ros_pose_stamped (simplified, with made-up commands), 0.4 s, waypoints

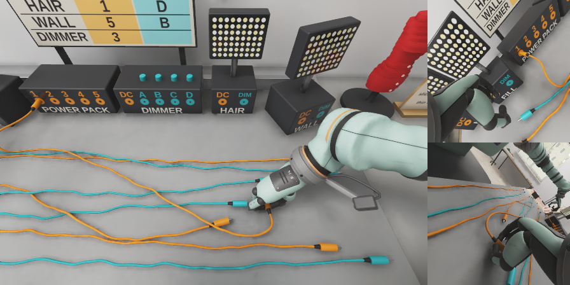R 392 -102 806, 0 0 -100, -21 98 0, 0, tips 16 30 89, 16 47 91, 5 38 53. L 555 595 885, 0 0 -100, -100 9 0, 11, tips 14 -23 90, 14 -56 91, 6 -37 62. Base. Head 0 34. Camera 243 1 1205, 61 0 -79, 0 -100 0
right_pose: {position: {x: 0.3917, y: -0.1020, z: 0.8060}, orientation: {x: -0.103, y: 0.995, z: 0.001, w: 0.001}}
right_gripper: {position: 0.0003}
right_thumb: {thumb_x: 0.0163, thumb_y: 0.0296, thumb_z: 0.0894}
right_index: {index_x: 0.0157, index_y: 0.0475, index_z: 0.0905}
right_middle: {middle_x: 0.0054, middle_y: 0.0375, middle_z: 0.0530}
left_pose: {position: {x: 0.5552, y: 0.5945, z: 0.8852}, orientation: {x: 0.675, y: -0.738, z: 0.001, w: 0.000}}
left_gripper: {position: 0.0110}
left_thumb: {thumb_x: 0.0142, thumb_y: -0.0228, thumb_z: 0.0902}
left_index: {index_x: 0.0144, index_y: -0.0560, index_z: 0.0915}
left_middle: {middle_x: 0.0055, middle_y: -0.0369, middle_z: 0.0620}
base: {forward: 0.0000, left: 0.0000, turn_left: 0.000}
head: {pan: -0.002, tilt: 0.592}

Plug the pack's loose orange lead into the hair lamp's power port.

right_pose: {position: {x: 0.3921, y: -0.1019, z: 0.7995}, orientation: {x: -0.103, y: 0.995, z: 0.000, w: 0.000}}
right_gripper: {position: 0.0000}
right_thumb: {thumb_x: 0.0189, thumb_y: 0.0487, thumb_z: 0.0782}
right_index: {index_x: 0.0195, index_y: 0.0295, index_z: 0.0779}
right_middle: {middle_x: 0.0054, middle_y: 0.0376, middle_z: 0.0530}
left_pose: {position: {x: 0.5551, y: 0.5945, z: 0.8854}, orientation: {x: 0.675, y: -0.738, z: 0.001, w: 0.000}}
left_gripper: {position: 0.0112}
left_thumb: {thumb_x: 0.0141, thumb_y: -0.0226, thumb_z: 0.0902}
left_index: {index_x: 0.0140, index_y: -0.0560, index_z: 0.0914}
left_middle: {middle_x: 0.0055, middle_y: -0.0363, middle_z: 0.0616}
base: {forward: 0.0000, left: -0.0002, turn_left: 0.000}
head: {pan: -0.005, tilt: 0.589}
